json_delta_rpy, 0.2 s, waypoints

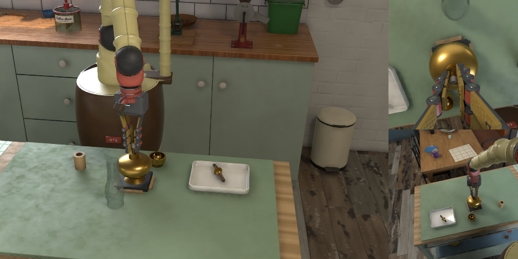R 575 139 150, -1 0 -100, -26 -96 0, 12. Camera 1862 339 914, -88 -1 -48, -2 100 2

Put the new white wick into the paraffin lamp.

{"arm": {"position": {"x": -1.4, "y": -0.9, "z": -3.6}, "rotation": {"roll": -0.1, "pitch": 0.0, "yaw": 0.0}, "grip": 0.20}}
